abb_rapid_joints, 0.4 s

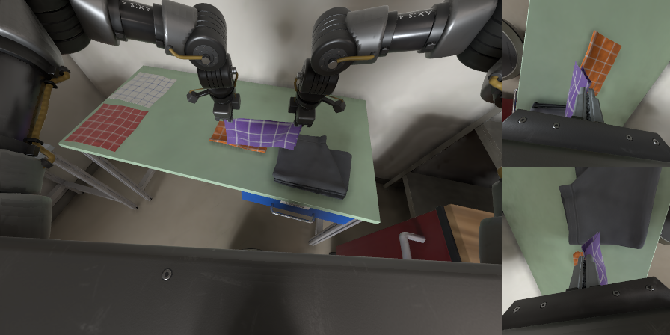R joints 108 17 -110 103 -71 -4 88, 576 -130 1025, 31 -1 -95, -95 4 -31, 2. L joints 110 13 -114 99 -66 -2 82, 587 103 1025, 31 -2 -95, 95 -5 31, 3. Torso joints 771. Base. Head 3 58. Camera 119 4 1452, 53 3 -85, 5 -100 0
T_ROB_R: MoveAbsJ [108.3,16.9,-110.5,102.8,-70.7,-4.3,87.6], vmax, fine, tool0;
T_ROB_R: g_MoveTo 2.4;
T_ROB_L: MoveAbsJ [109.7,13.1,-113.6,98.8,-65.7,-1.9,82.2], vmax, fine, tool0;
T_ROB_L: g_MoveTo 2.6;
Set_torso [771.0];
Set_base [0.0,0.0,0.0];
Set_head [2.9,58.0];

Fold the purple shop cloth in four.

T_ROB_R: MoveAbsJ [106.3,10.4,-110.0,96.5,-71.8,-4.0,91.5], vmax, fine, tool0;
T_ROB_R: g_MoveTo 1.4;
T_ROB_L: MoveAbsJ [108.4,17.9,-115.3,96.6,-63.0,-2.0,72.5], vmax, fine, tool0;
T_ROB_L: g_MoveTo 4.8;
Set_base [-0.2,0.0,0.0];
Set_head [2.8,58.0];
